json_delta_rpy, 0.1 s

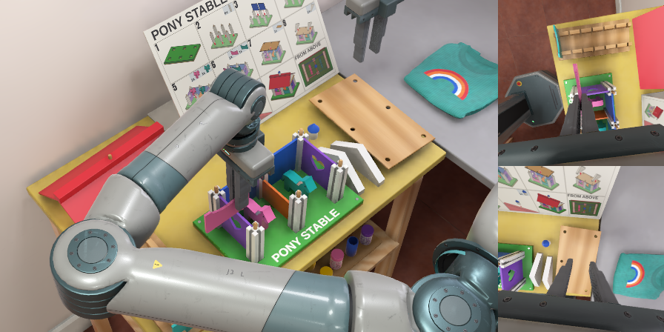R 598 -313 913, 0 0 -100, -13 -99 0, 37. L 500 175 927, 0 1 -100, 100 -7 0, 4. Base. Camera -26 666 1908, 45 -44 -78, -70 -71 0

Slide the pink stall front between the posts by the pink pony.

{"left": {"position": {"x": -6.4, "y": -20.6, "z": 8.3}, "grip": 0.00}}
